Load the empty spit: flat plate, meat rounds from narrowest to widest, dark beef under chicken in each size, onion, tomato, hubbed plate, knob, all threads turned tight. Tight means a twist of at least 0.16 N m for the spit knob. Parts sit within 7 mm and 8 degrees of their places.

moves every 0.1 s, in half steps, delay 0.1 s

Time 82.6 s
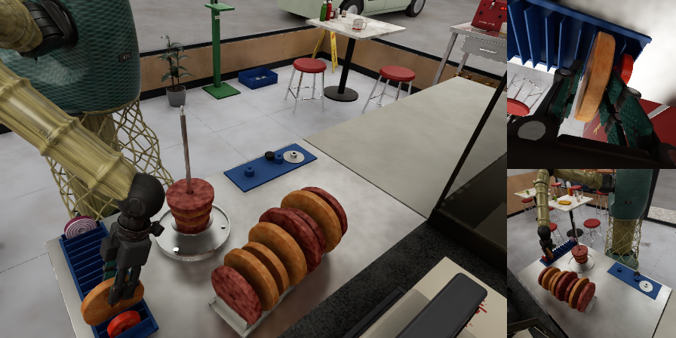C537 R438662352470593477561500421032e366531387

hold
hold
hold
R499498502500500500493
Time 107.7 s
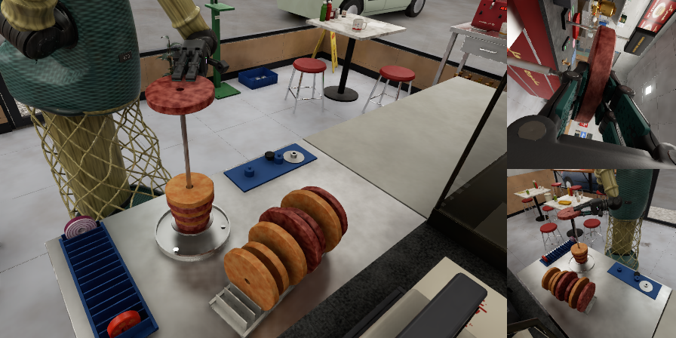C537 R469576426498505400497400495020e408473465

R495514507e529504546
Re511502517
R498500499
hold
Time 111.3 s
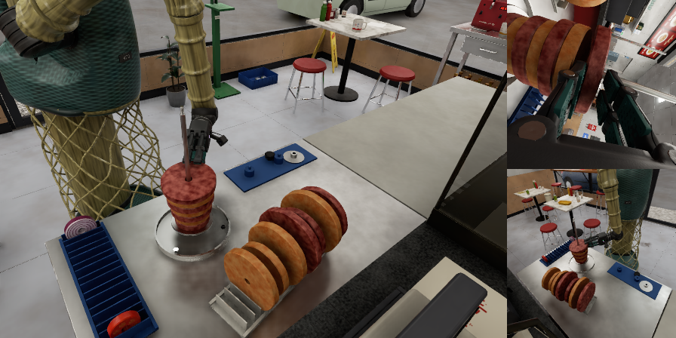C537 R468639435498514401500401486026e450513474

R514470536512506492500
R522466515520508486503
R530468495525510484500
R535472475528512483500e440456427
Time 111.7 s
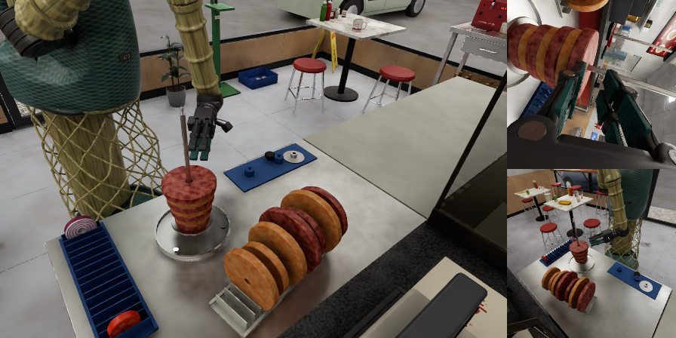C537 R471633443496523403494403477026e445507472

R542476463529512481500e438466418
R544478453530510479500e437472415
R547480445530510479500e436480417
R546484436530510479500e437490415
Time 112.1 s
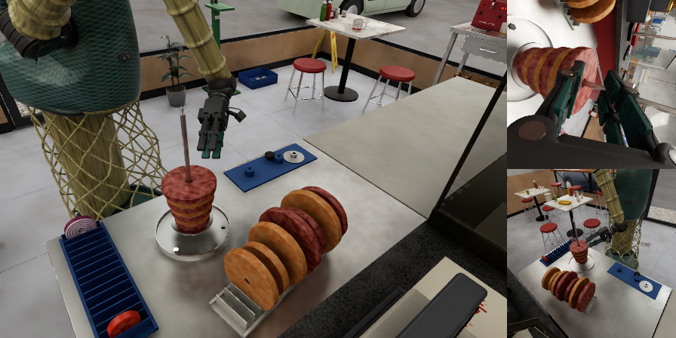C537 R480628436492544411478412458029e432499456

R546486432530508479503e437498415
R546488426528508479500e438506416
R542492424528508479500e440516417
R541496424528508479500e440522418
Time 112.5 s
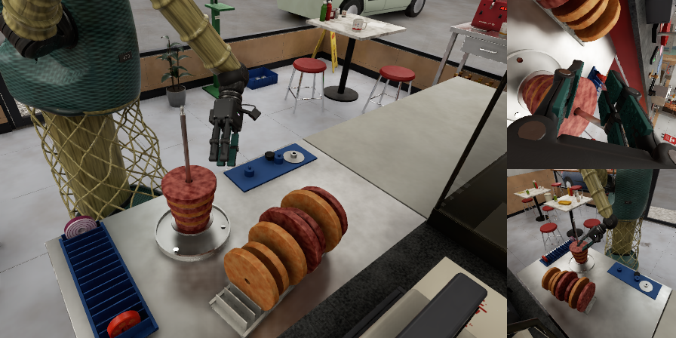C537 R489625423494562422463426444032e419498437

R539500423528508477500e441528421
R533504421527508476500e440532423
R529508425527506476500e441536425
R525512430527504476500e442540428
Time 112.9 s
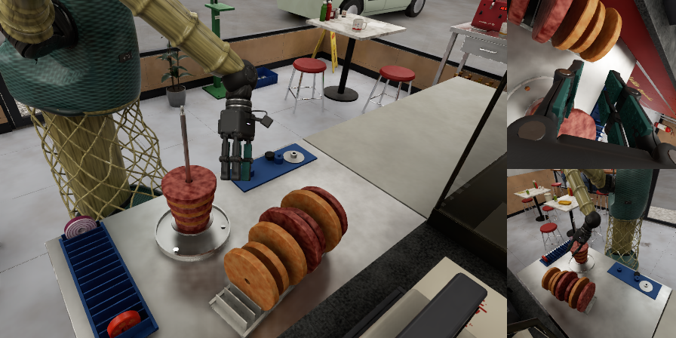C537 R498624406500578437448446433032e406504420

R521514435527506476500e443544432
R516518442528506477500
R514524448528504477500
R510528457527502476500
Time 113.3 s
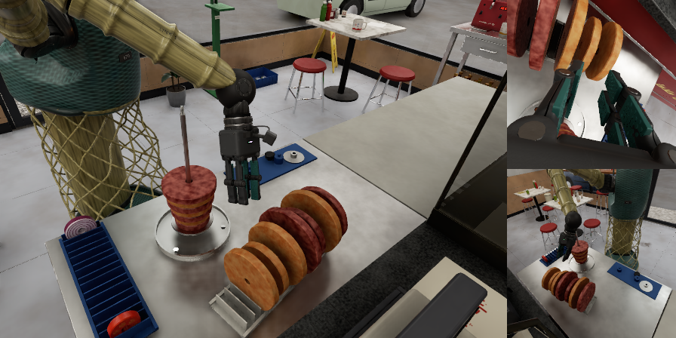C537 R504627390512588454437471428032e394514405

R507534466524502477500
R508536475517502483500e469548464
R508532486510500491500e485538477
R504522495504500495500
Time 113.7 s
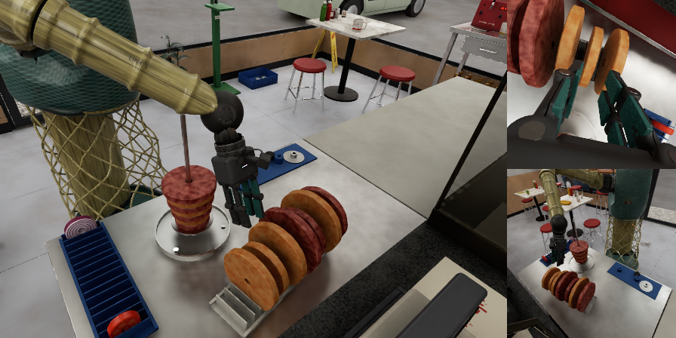C537 R506634380527592472433497426032e385524395

R502506501
hold
hold
hold
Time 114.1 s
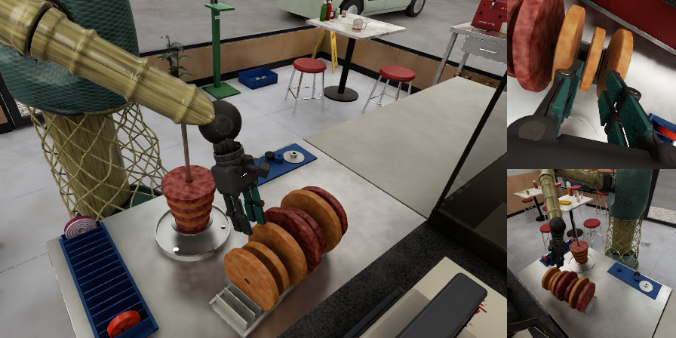C537 R507637379529592474433500426032e384527394

hold
hold
R501500503
hold
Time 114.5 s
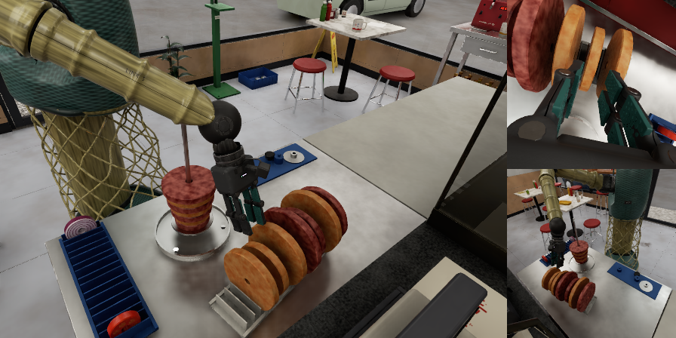C537 R507637379529592474433500426032e384527394

hold
hold
hold
R504514500500500500497
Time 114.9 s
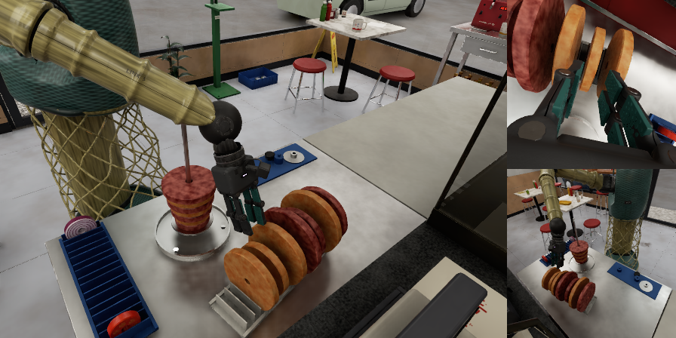C537 R507637379529592474433500426032e384527394

R510530495
R515546489
R518552486e529532498
R518556486e531540497
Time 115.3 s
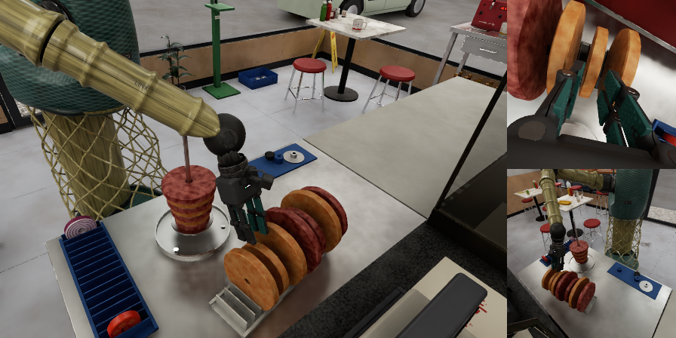C537 R509645377528592474433500426029e388530394

R517556485
R513548488
R510534491
R506516496
